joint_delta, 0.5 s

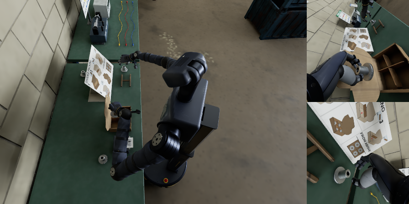R joints 35 46 -32 43 -89 26 106, 642 -556 87, 31 -30 -90, 89 43 16, 36, tips 14 22 124, 23 72 125, 6 72 125, -10 40 66, -21 39 59. L joints 37 29 -66 123 11 -71 18, 462 4 224, 39 10 -91, -58 80 -16, 25, tips 14 -27 124, 24 -68 125, 6 -67 125, -10 -43 55, -22 -42 51. Torso joints 924. Base. Camera 98 477 1284, 10 -51 -85, -95 -30 7

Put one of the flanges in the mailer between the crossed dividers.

R500500501500501500499500t500500500i500500500m500500500r500500500l500500499 L428525469379421683482485t501483495i498510497m500507497r500500500l500500500 B500500500
